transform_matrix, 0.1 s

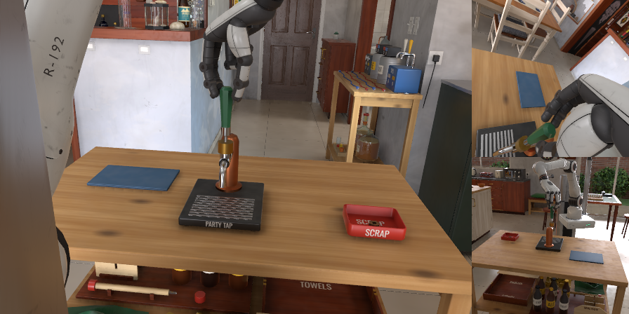R 536 -361 290, 0 -1 -100, 89 45 -1, 34, tips 21 39 177, 34 94 178, 9 94 178, -14 57 94, -31 55 84. Camera -264 -118 443, 89 -30 -34, -31 -95 3
matrix: -0.453 0.892 -0.001 0.536 0.892 0.453 -0.013 -0.361 -0.011 -0.006 -1.000 0.290; gripper: 0.034; thumb: 0.021 0.039 0.177; index: 0.034 0.094 0.178; middle: 0.009 0.094 0.178; ring: -0.014 0.057 0.094; little: -0.031 0.055 0.084

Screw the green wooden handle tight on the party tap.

matrix: -0.730 0.683 -0.007 0.538 0.683 0.730 0.003 -0.363 0.007 -0.002 -1.000 0.288; gripper: 0.029; thumb: 0.021 0.043 0.177; index: 0.034 0.089 0.178; middle: 0.009 0.091 0.178; ring: -0.014 0.058 0.093; little: -0.030 0.055 0.084
